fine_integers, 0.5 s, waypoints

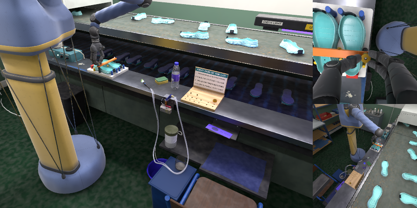R 466 -109 862, -1 1 -100, -97 22 1, 17, tips 0 -21 176, 15 18 178, -15 19 178. Base. Camera -1011 -1080 1562, 80 24 -55, 30 -96 1
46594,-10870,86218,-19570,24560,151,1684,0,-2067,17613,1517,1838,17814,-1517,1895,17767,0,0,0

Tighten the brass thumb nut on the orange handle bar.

46491,-11061,86323,-6036,30876,176,215,0,-1315,17437,1517,1188,17603,-1517,1423,17609,-1,1,2
